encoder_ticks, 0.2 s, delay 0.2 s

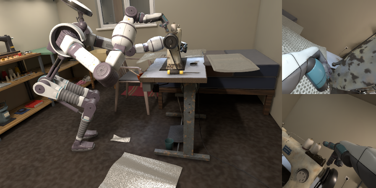R joints 91 48 -21 125 27 -87 41, 802 -300 1034, 58 -6 -82, 81 -8 58, 0, tips 82 107 104, 24 70 156, 8 55 93. L joints 103 10 -12 39 78 -81 13, 1019 66 816, -37 -85 -38, -93 32 19, 0, tips 30 -55 100, 26 -60 154, 8 -54 93. Torso joints 216. Base. Camera 530 -1597 1132, 5 92 -39, 99 -9 -8
3079,2591,1808,3471,2354,1061,2512,0,82,107,104,24,70,156,8,55,93,3222,2161,1915,2493,2933,1131,2194,0,30,-55,100,26,-60,154,8,-54,93,216,0,0,2048

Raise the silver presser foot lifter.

3079,2591,1808,3471,2354,1061,2512,0,36,52,97,22,71,156,9,54,92,3208,2159,1913,2524,2927,1137,2221,0,30,-55,99,26,-60,154,8,-54,93,216,0,0,2048
